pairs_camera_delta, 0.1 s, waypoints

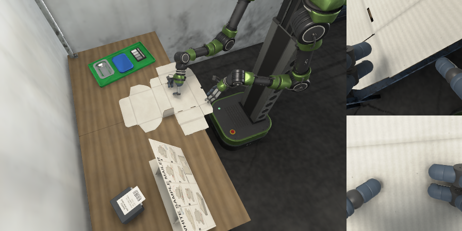R -9 -164 1390, -38 56 74, -34 -83 45, 49, tips 0 -33 131, 12 33 132, -12 32 132. L 224 -120 1339, -67 58 47, 15 -51 85, 73, tips 0 46 145, 12 -45 147, -12 -44 147. Base. Camera 1114, -5 -52 -86

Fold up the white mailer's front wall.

R: position x=+2 y=+7 z=+11 rotation rx=+0.9 ry=+0.4 rz=-0.1 grip=+12 thumb thumb_x=+0 thumb_y=-11 thumb_z=+4 index index_x=+0 index_y=+0 index_z=+0 middle middle_x=+0 middle_y=+1 middle_z=+2 | L: position x=-22 y=+1 z=-14 rotation rx=+1.7 ry=+0.5 rz=-1.8 grip=-1 thumb thumb_x=+0 thumb_y=+0 thumb_z=+0 index index_x=+0 index_y=+0 index_z=+0 middle middle_x=+0 middle_y=+0 middle_z=+0 | base forward=+0 left=+0 turn_left=+0.0
